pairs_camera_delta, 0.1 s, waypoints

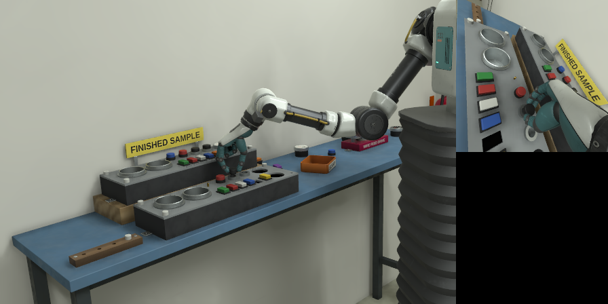R 15 48 1602, 6 97 24, -99 4 9, 19, tips 15 30 124, 23 64 125, 7 64 125, -10 43 56, -22 41 51. Base. Camera 535, -6 -97 -24

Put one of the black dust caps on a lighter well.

position x=+0 y=+8 z=+1 grip=-15 thumb thumb_x=+1 thumb_y=+19 thumb_z=-6 index index_x=-2 index_y=-10 index_z=-3 middle middle_x=-1 middle_y=-12 middle_z=-5 ring ring_x=+1 ring_y=-1 ring_z=+1 little little_x=+1 little_y=-1 little_z=+1 | base forward=+0 left=+0 turn_left=+0.0
